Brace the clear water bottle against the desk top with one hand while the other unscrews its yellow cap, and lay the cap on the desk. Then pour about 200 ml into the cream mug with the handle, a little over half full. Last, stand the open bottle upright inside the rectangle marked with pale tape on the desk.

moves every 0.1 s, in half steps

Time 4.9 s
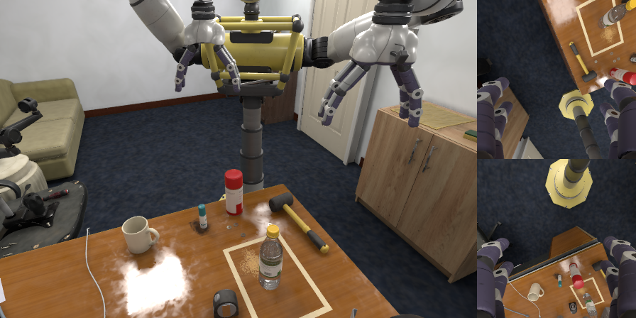C532 R468584524500600500600500493202t529383735i529616735m471616735r471384735e375467589 L590580434500600500400500507202t529617735i529383735m471383735r471617735e670514519

Rt500501500i500499500m500499500r500501500 Lt500499500i500501500m500501500r500499500
R503500495500496500500t500512500i500488500m500488500r500512500 Lt500488500i500512500m500512500r500488500
R505502488500488500500
R512506476500478500500t500510499i500489499m500489499r500511499 Lt500490500i500511500m500511500r500489500
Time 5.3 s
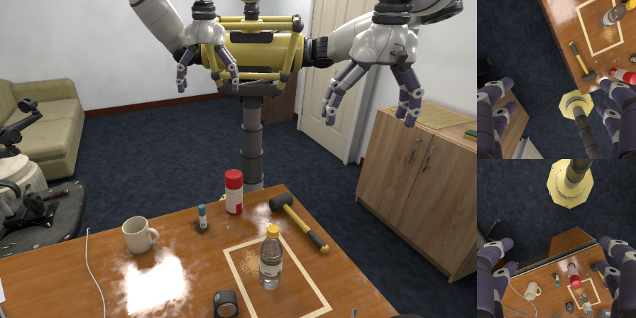C532 R469584523500600500600500499184t529395735i529605735m471605735r471395735e375468588 L590580434500600500400500507185t529605735i529395735m471395735r471605735e670514519

R516510464502468499500t500506499i500490499m500490499r500510499 Lt500494500i500511500m500511500r500489500
R521512452502458499500t500505500i500489500m500489500r500511500 Lt500495500i500511500m500511500r500489500
R525514443500448500500t500506500i500488500m500488500r500512500 Lt500494500i500511500m500511500r500489500
R528516440500444500500t500508500i500488500m500488500r500512500 Lt500493500i500511500m500511500r500489500
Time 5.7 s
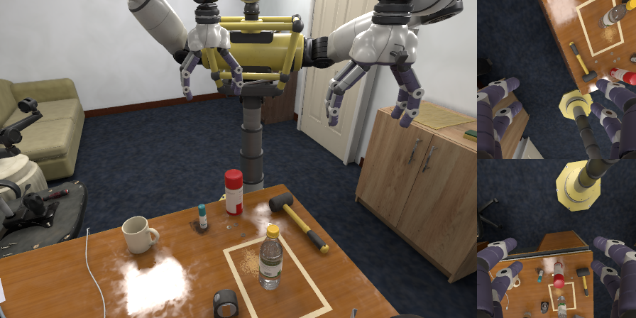C532 R473586513500600501595500532163t529402734i529591735m471591735r471408735e377474575 L590580434500600500400500507165t529598735i529408735m471408735r471593735e670514519

R531516436501440502500t500508500i500488500m500488500r500512500 Lt500492500i500511500m500511500r500489500
R530516433501442502500t500508500i500488500m500488500r500512500 Lt500492500i500511500m500511500r500489500
R532516432501442502500t500508500i500488500m500488500r500512500 Lt500492500i500511500m500511500r500489500
R532516432501444502500t500509500i500488500m500488500r500512500e539538436 Lt500491500i500511500m500511500r500489500
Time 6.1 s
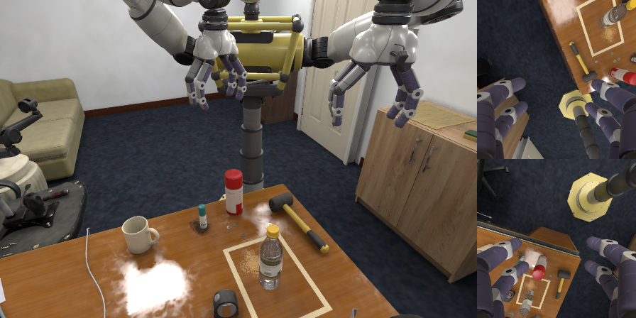C532 R480589499497600504573499569138t529413734i529577734m471577734r471423734e382484559 L590580434500600500400500507141t529587735i529421735m471421735r471579735e669514519

R532518432501444504500t500510500i500488500m500488500r500512500e546536438 Lt500491500i500511500m500511500r500489500
R533518430501442504500t500510500i500488500m500488500r500512500e551538439 Lt500491500i500504500m500504500r500495500
R535518427500442506500t500510500i500495500m500495500r500505500 Lt500491500i500505500m500505500r500495500
R535518427498442509500t500510500i500495500m500495500r500505500 Lt500490500i500504500m500504500r500496500
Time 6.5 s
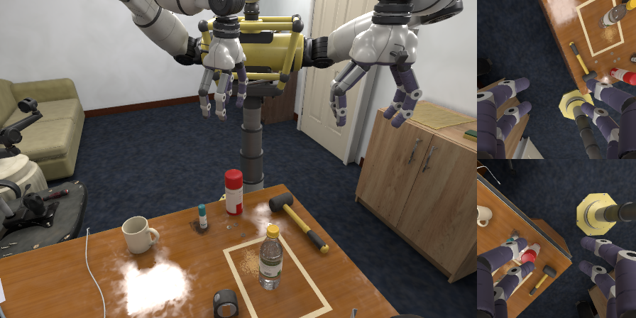C532 R486593484492600505537498593114t529426734i529565734m471565734r471435734e393492545 L590580434500600500400500507121t529576735i529429735m471429735r471571735e669514519

R537518427498444509500t500510500 Lt500498500i500500499m500500499r500499500
R538518424497444509500t500500501i500498500m500498500r500502500 Lt500496499i500510499m500510499r500490499
R537520422495442512500t500506500i500489499m500489499r500511499 Lt500496500i500501500m500501500r500499500
R540520423494442514500i500499500m500499500r500501500
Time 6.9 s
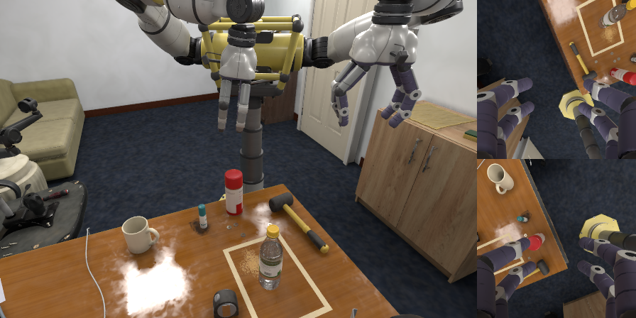C532 R493597468484599501496498600100t529433735i529559734m471559734r471441734e407501534 L590580434500600500400500507110t529570735i529435734m471435734r471565734e669514519

R541518421492442517500t500504499m500501500 Lt500497500
R541520419489444518500t500502500
R541520419487444519500e577516485
R542520417484444517500e574512490 L498500499500504500500
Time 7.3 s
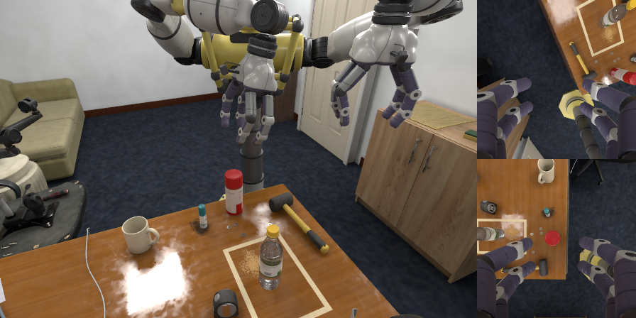C532 R501601451475596490456498590100t529437734i529562734m471562734r471438734e425508528 L590580434500600500400500508110t529568734i529432735m471432735r471568735e669514519

R543520414480446518500t500501500i500501500r500499500 L494502495500512500500
R543522412477446519500 L488504493500522500500
R544524410473446521500 L478504490500534500500
R543524412470448519500 L473506487500544500500
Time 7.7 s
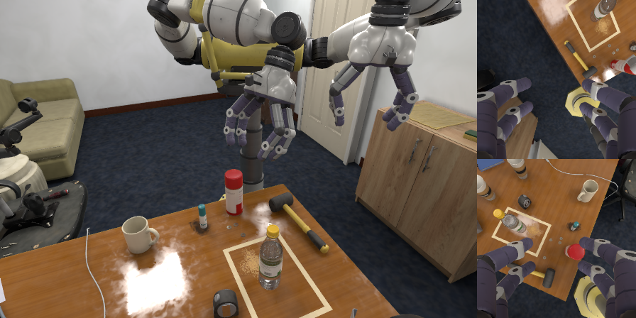C532 R510605432469590468426499567100t529437734i529562734m471562734r471438734e438513526 L587581432500600501404500526110t529568734i529432735m471432735r471568735e667515517

R543530414468450518500 L468506484500552500500
R538544418461452518500 L467506481498556501500e475506480
R535560427459454516500 L465508481498556501500e473504481
R529578437455456516500 L465506481498558501500e470508477
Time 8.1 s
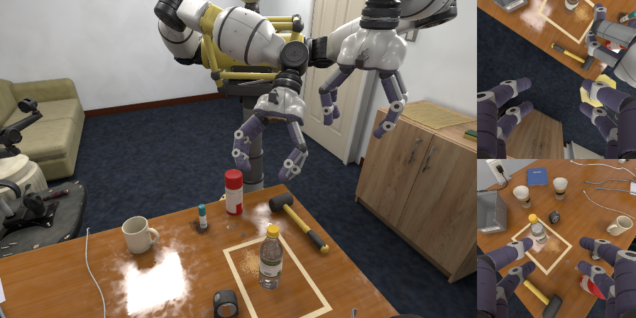C532 R518615414473574439408499539100t529437734i529562734m471562734r471437734e445516525 L580582428500600501423500563110t529568734i529432735m471432735r471568735e662517512

R524592449453460512500 L465508481498558501500e470512477
R522598456455466509500 L467510481498556501500e473512479
R518594463456472507500e518556478 L470506482498552501500e473510481
R519590465456476507500e499594463 L468506484500554500500e472508481
